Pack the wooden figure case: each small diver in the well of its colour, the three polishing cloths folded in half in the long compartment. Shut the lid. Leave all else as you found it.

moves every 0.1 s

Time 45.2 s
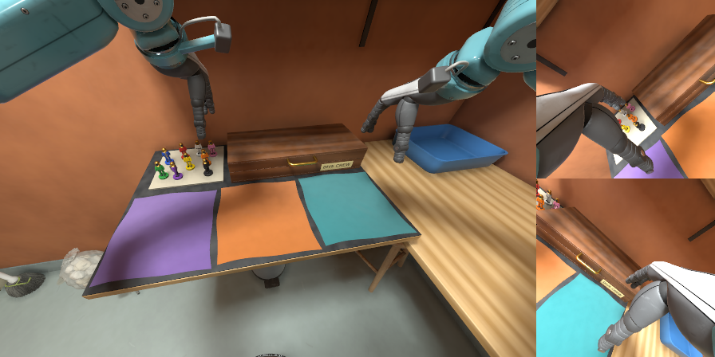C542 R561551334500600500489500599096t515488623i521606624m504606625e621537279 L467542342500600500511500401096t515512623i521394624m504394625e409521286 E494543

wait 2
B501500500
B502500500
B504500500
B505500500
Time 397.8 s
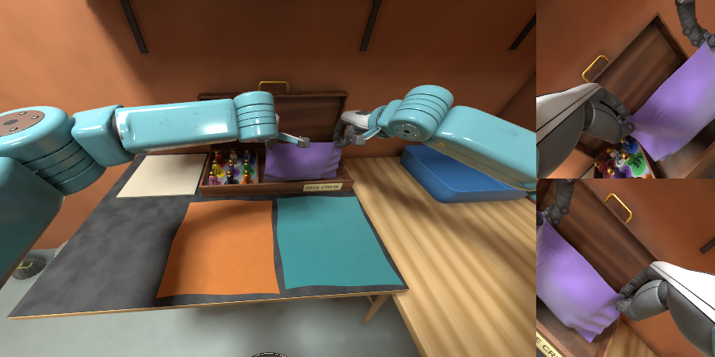C543 R553571362494595530481470593000t516543623i522555625m504553624e617549281 L503571359502595530492530405000t515456622i521445624m504445624e429534299 E497543

R501507491497500499500 L501508491496500500500e500500500
R500505494497500500500 L500505494e500498500
R500502497 L500502497499500500500
hold
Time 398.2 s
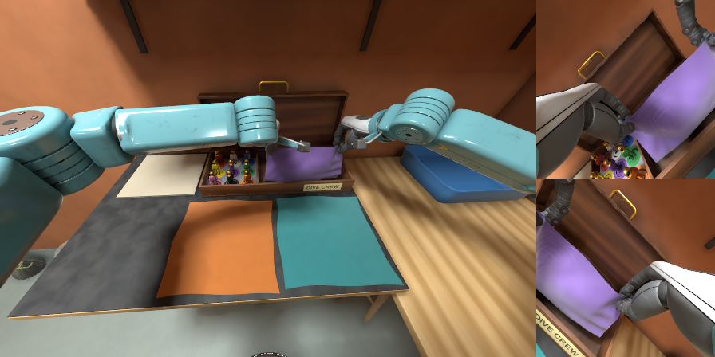C543 R553573360494596526481473594000t516543623i522555625m504553624e617549280 L503573357502596527492528404000t515456622i521445624m504445624e429534299 E497543

hold
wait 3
R500502502 L500502502
R500503505e498498502 L500504504
R499506509e496498504 L500507507499500500500
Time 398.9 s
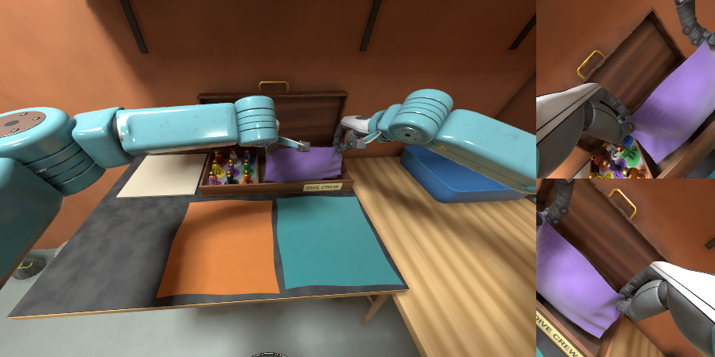C543 R553574361494596526481473594000t516543623i522555625m504553624e617549280 L503574358503596527492527404000t515456622i521445624m504445624e429535299 E497543

R499508512499500499500 L500509510
R499511513 L500511512498500500500
R500512515498500500500 L500512514
R500513515498500500500 L500513514498500500500
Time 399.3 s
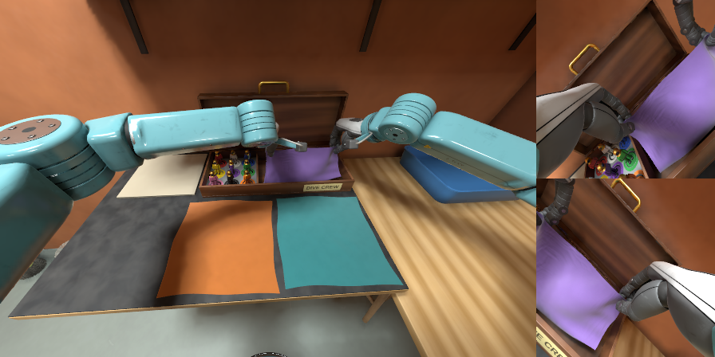C543 R552578366495597525481475595000t516543623i522555625m504553624e614550283 L503579362503597525492525404000t515456622i521445624m504445624e431537299 E497543

R500513515 L499513513498500501500
R499513515499500499500 L499513513498500500500
R500514514498500499500 L500514512498500500500
R499514514497500500500 L500514512498500500500
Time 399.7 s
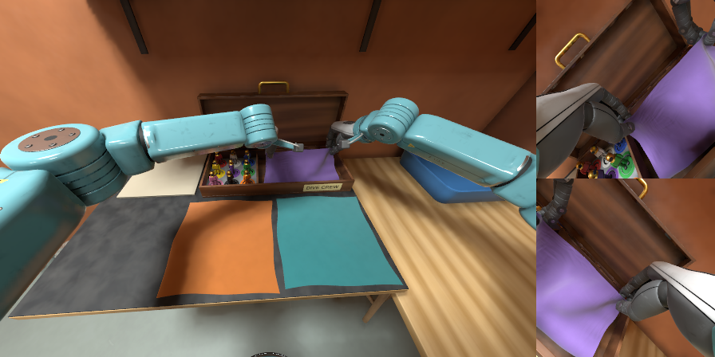C543 R552584372496597522480478595000t516543623i522555625m504553624e610551286 L503585368502598522492522403000t515456622i521445624m504445624e434541300 E497543

R500514513 L500514512498500500500
R499515513498500499500 L500515511498500500500
R500516512498500499500 L499515510498500500500
R499516511498500499500 L500515510
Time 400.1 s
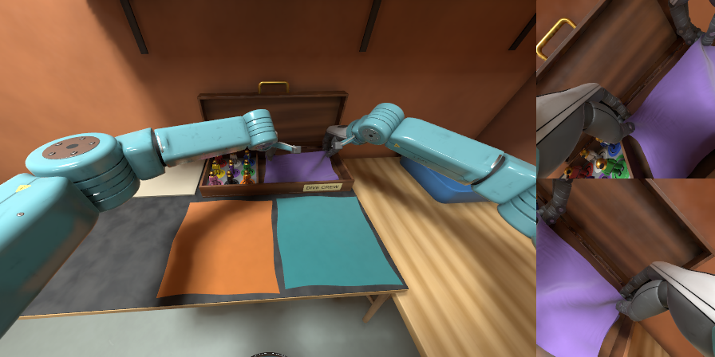C543 R552590377496598518480481596000t516543623i522555625m504553624e606553290 L502591372502598519492519402000t515456622i521445624m504445624e437544300 E497543

R500516510498500500500 L500516509499500500500
R500516509 L500516507498500501500
R500515507499500500500 L500514506
R500511505 L500511504499500500500
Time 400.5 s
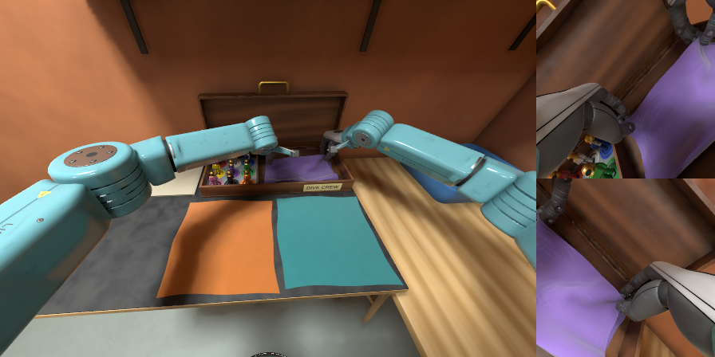C543 R552597381496599516480484597000t516543623i522555625m504553624e603556292 L502597375501599516492516402000t515456622i521445624m504445624e441548300 E497543

R500507503 L500507503e503500500
hold
R500501501
hold
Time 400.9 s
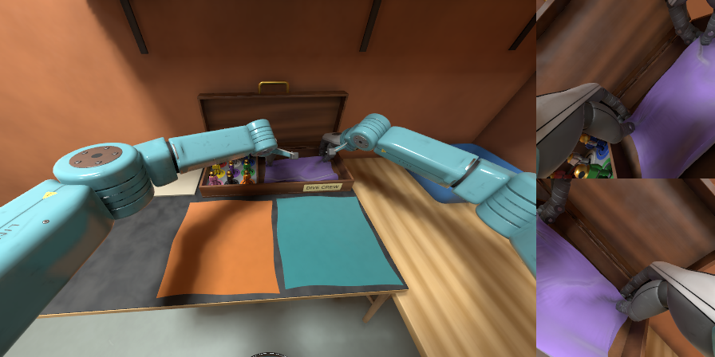C543 R552599382496599516480484597000t516543623i522555625m504553624e602556292 L502599376501599516492516402000t515456622i521445624m504445624e442548300 E497543

R500500500499500500500 L500500500
hold
hold
hold
R500501501 L500501502
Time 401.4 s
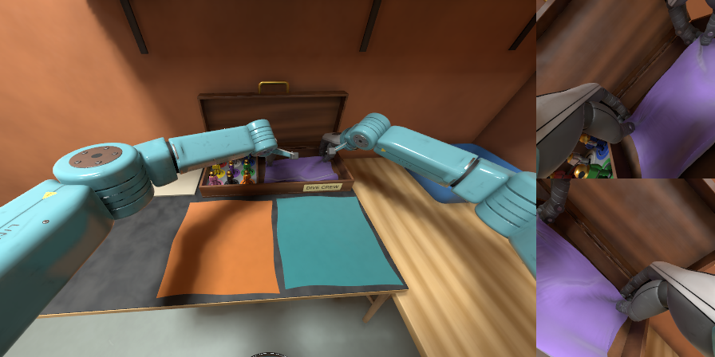C543 R552599382496599515480485597000t516543623i522555625m504553624e602556292 L503599376501599516492516402000t515456622i521445624m504445624e442548300 E497543

L500502503
R500503501 L500502503
R500502501 L499502503
Rt501504498i499495497m500502500 Lt501498499i500503499m500499500
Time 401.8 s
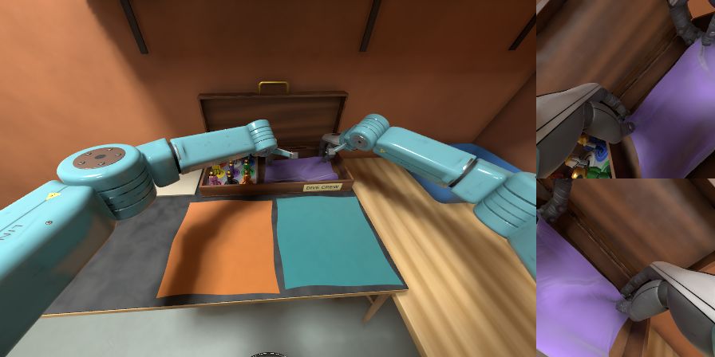C543 R552600382496599515480485597000t516543623i522555625m504553624e601556292 L502600377502599516492516402000t515456622i521445624m504445624e442548300 E497543

Rt500493501i499504500m500508502 L500501501t500508501i500495500m500494501
R500500500t500486502i499510500m500512502 Lt500515503i500490501m500490502
Rt500484502i500510500 Lt500516503i500490501
Rt500489501 Lt500511502
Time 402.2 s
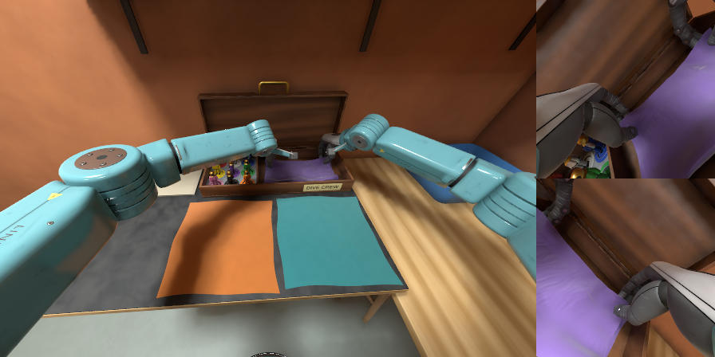C543 R552600382496599515480484597016t515533624i521563625m504563625e601556292 L502600378501599516492516402016t515468624i521437625m504437625e443548300 E497543

Rt500495500i500503500 Lt500504500
Rt500499500 Lt500501500
hold
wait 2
R500498501 L500498501
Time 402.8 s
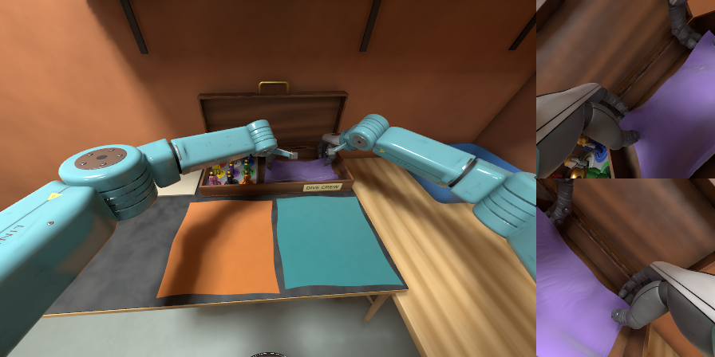C543 R552600382496599515480485597023t515528624i521566625m504565626e601556292 L502600378501599516492516402022t515472625i521434625m504435625e443548300 E497543

R500497502 L500496502
R500497502
hold
R500497501 L500497501
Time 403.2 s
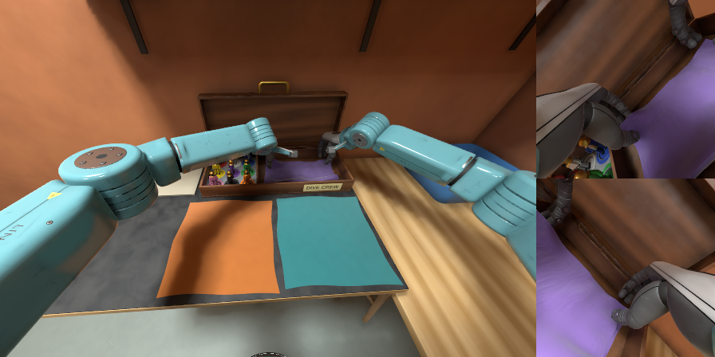C543 R552599383496599515480485597023t515528624i521566625m504565626e601556293 L502599378501599516492516402022t515472625i521434625m504435625e443548300 E497543

R500493501 L500493502
R500487501501500500500 L500488502
R499483501t500497500i500503500m500503499 L500484502501500500500t500502500i500498500m500497500
R500480501502500500500t500496500i500504500m500504499 L500481502t500504500i500496500m500496500
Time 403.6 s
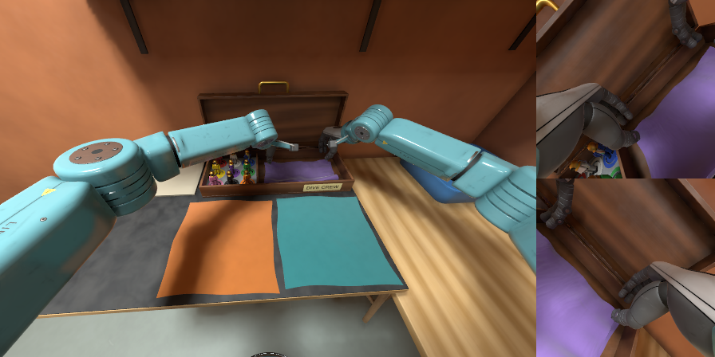C543 R552593384496599516480483597025t515527624i521567625m504566625e601554293 L502593379501599517492517402024t515473625i521433625m504434625e443546300 E497543

R500478499m500504500 L500479501502500500500m500496500
R501478497502500500500 L500478498502500500500
R500478494503500501500 L500478495502500500500
R501479492503500501500 L500478493503500500500
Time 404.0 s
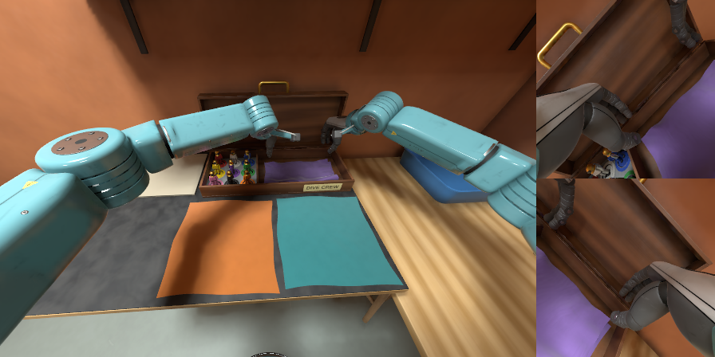C543 R552584382496598520480480596030t515524624i521570625m504569625e603551292 L502584378502598520492520402030t515476625i521430625m504431626e441542300 E497543

R501480489503500501500 L500479491503500500500e490487500
R501481487503500500500 L500481489503500499500e489487500
R501482486503500500500 L501482488503500499500
R500484486503500501500 L501483488503500500500
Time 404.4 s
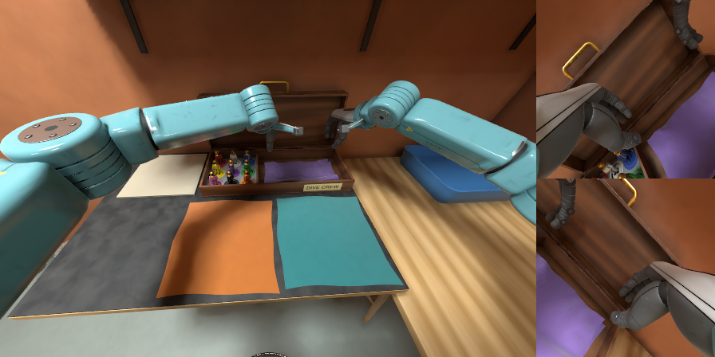C543 R552576377495597524480476595030t515524624i521570625m504569625e608548289 L503577374502597524492524403030t515476625i521430625m504431626e437537300 E497543

R501487487502500501500 L501486488503500500500
R501491490502500501500 L501490490502500500500
R501494493 L500493493502500500500
R500497496
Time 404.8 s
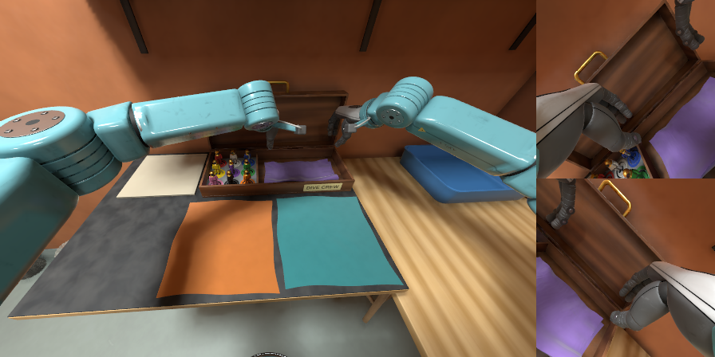C543 R553572373494596527481472594030t515524624i521570625m504569625e611548286 L503572370502596528492528404030t515476625i521430625m504431626e434535299 E497543

hold
hold
hold
B499500500
B493500500
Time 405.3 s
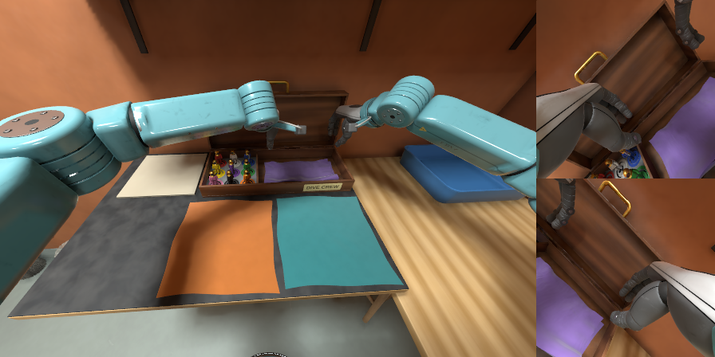C543 R553572373494596527481473594030t515524624i521570625m504569625e611547286 L503572370502596528492528404030t515476625i521430625m504431626e434535299 E497543

B483500500
B471500500
B459500500
B449500500
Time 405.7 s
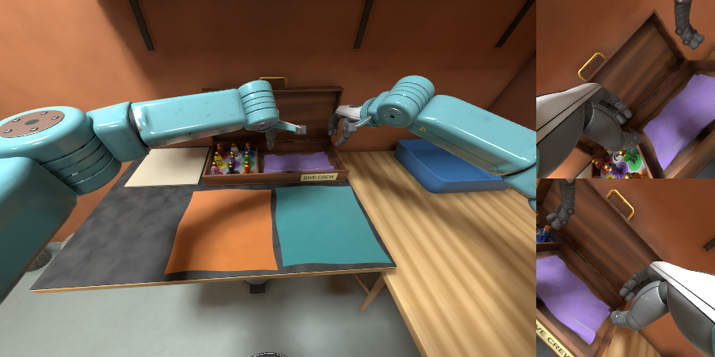C543 R553572373494596527481473594030t515524624i521570625m504569625e611547289 L503572370502596528492528404030t515476625i521430625m504431626e434535302 E497543

B442500500
B438500500
B436500500
B437500500
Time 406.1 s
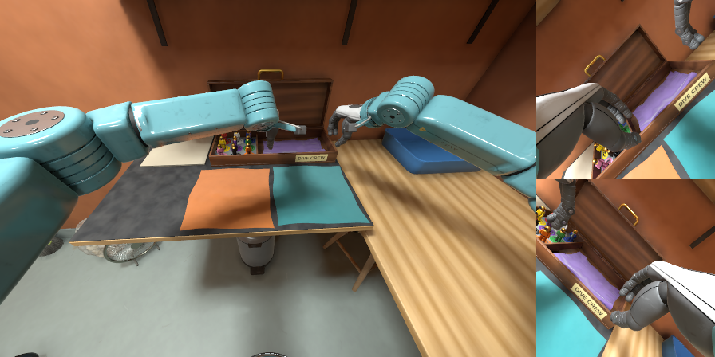C543 R553572373494596527481473594030t515524624i521570625m504569625e611547290 L503572370502596528492528404030t515476625i521430625m504431626e434535303 E497543

B440500500
B445500500
B452500500
B462500501
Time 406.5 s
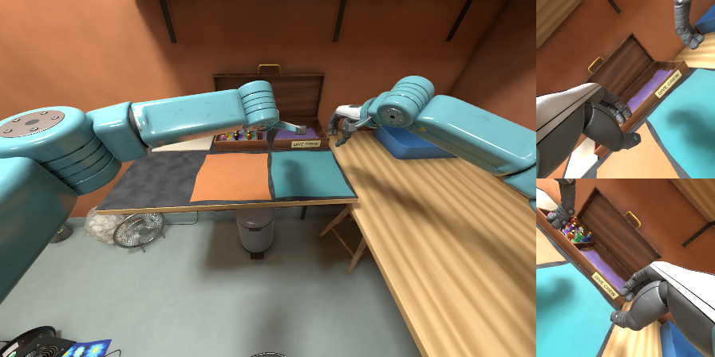C543 R553572373494596527481472594030t515524624i521570625m504569625e611547289 L503572370502596528492528404030t515476625i521430625m504431626e434535302 E497543

B474500501
B486500500
hold
hold
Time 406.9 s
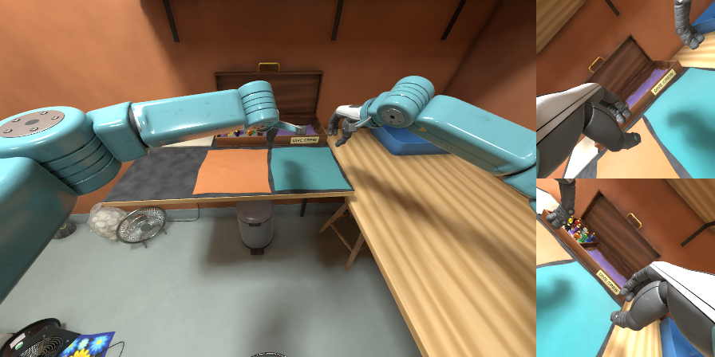C543 R553572373494596527481472594030t515524624i521570625m504569625e611547286 L503572370502596528492528404030t515476625i521430625m504431626e434535299 E497543

hold
hold
hold
hold
hold
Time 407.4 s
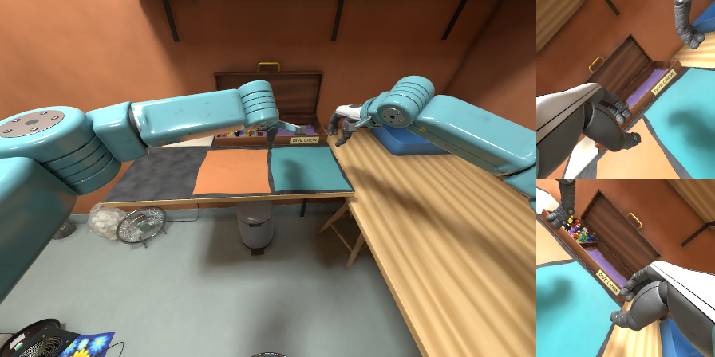C543 R553572373494596527481473594030t515524624i521570625m504569625e611547286 L503572370502596528492528404030t515476625i521430625m504431626e434535299 E497543

L494500497502500500500t500504500i500496500m500496500
L486501493504500500500t500510500i500490500m500490500
L474503488506500499500t500515500i500485500m500485500
L465505483508500499500
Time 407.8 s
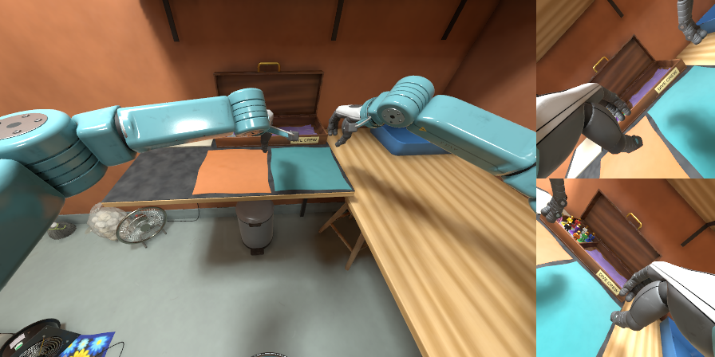C543 R553572373494596527481473594030t515524624i521570625m504569625e611547286 L497572367503594533492533406047t515484625i521422626m504422626e426536298 E497543

L461507481510500499500e454507488
L462508481510500499500e456507485
L463510482509500499500
L462512482509500500500
